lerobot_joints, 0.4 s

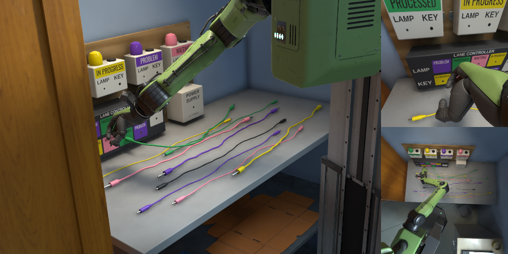R joints -35 65 97 -47 147, 373 -574 923, 57 2 -82, 2 -100 -1, 16, tips 17 25 107, 17 69 108, 6 43 74, -10 41 65. Torso joints 831. Base. Camera 599 721 1455, -33 -87 -36, -93 37 -6
{"j1.pos": -34.6, "j2.pos": 64.6, "j3.pos": 96.8, "j4.pos": -47.4, "j5.pos": 147.2, "grip.pos": 17, "thumb_x.pos": 17.2, "thumb_y.pos": 25.0, "thumb_z.pos": 106.7, "index_x.pos": 17.2, "index_y.pos": 69.5, "index_z.pos": 107.6, "middle_x.pos": 6.4, "middle_y.pos": 43.2, "middle_z.pos": 73.9, "ring_x.pos": -10.0, "ring_y.pos": 40.5, "ring_z.pos": 65.5, "t1.pos": 830.5, "forward.pos": 0.0, "left.pos": 0.0, "turn_left.pos": 0.0}

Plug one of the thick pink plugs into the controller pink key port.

{"j1.pos": -34.8, "j2.pos": 62.5, "j3.pos": 95.9, "j4.pos": -42.9, "j5.pos": 140.5, "grip.pos": 17, "thumb_x.pos": 17.3, "thumb_y.pos": 24.8, "thumb_z.pos": 106.7, "index_x.pos": 17.2, "index_y.pos": 69.5, "index_z.pos": 107.6, "middle_x.pos": 6.4, "middle_y.pos": 43.2, "middle_z.pos": 74.0, "ring_x.pos": -10.0, "ring_y.pos": 40.8, "ring_z.pos": 65.0, "t1.pos": 830.5, "forward.pos": 0.0, "left.pos": 0.0, "turn_left.pos": 0.0}
